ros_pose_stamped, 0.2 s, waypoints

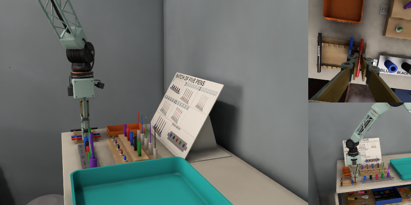R 776 -501 834, 0 0 -100, -100 -1 0, 8. Camera -449 -431 1223, 94 -28 -21, -29 -96 -1
pose: {position: {x: 0.7756, y: -0.5011, z: 0.8338}, orientation: {x: 0.711, y: -0.703, z: 0.000, w: 0.001}}
gripper: {position: 0.0084}

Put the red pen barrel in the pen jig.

pose: {position: {x: 0.7734, y: -0.5016, z: 0.8558}, orientation: {x: 0.711, y: -0.703, z: 0.004, w: 0.006}}
gripper: {position: 0.0000}
